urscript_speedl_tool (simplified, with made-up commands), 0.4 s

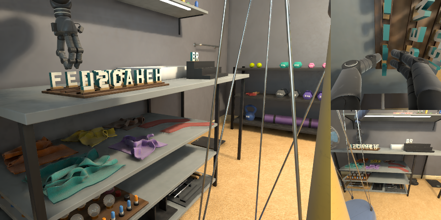R -389 -5 913, 5 100 -2, 80 -5 -60, 23, tips 0 -23 177, 15 22 178, -15 22 178. Base. Camera 906, 0 21 98, 100 2 0

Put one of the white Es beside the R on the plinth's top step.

speedl(in_tool([-0.003, -0.005, 0.045, 0.00, 0.00, 0.00]), a=5)
rq_move(216)
set_thumb([0.000, 0.000, 0.000])
set_index([0.000, 0.000, 0.000])
set_middle([0.000, 0.000, 0.000])
set_base([0.000, 0.000, 0.000])
